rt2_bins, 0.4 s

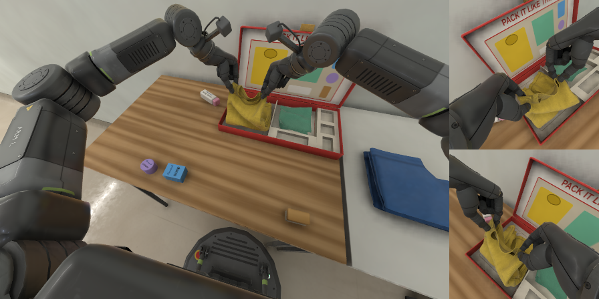R 587 8 141, -14 33 -93, 98 18 -8, 0, tips 15 41 123, 17 55 124, 7 46 63, -10 43 56, -22 42 51. L 598 112 142, -20 -30 -93, -93 37 9, 0, tips 15 -40 123, 17 -54 124, 7 -45 63, -10 -43 56, -22 -42 51. Base. Camera 149 20 454, 53 16 -83, 24 -97 -4

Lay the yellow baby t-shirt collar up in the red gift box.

0 154 124 118 133 128 116 255 128 128 128 128 128 128 128 128 128 128 128 128 128 128 128 154 125 118 123 129 140 255 128 128 128 128 128 128 128 128 128 128 128 128 128 128 128 128 128 128
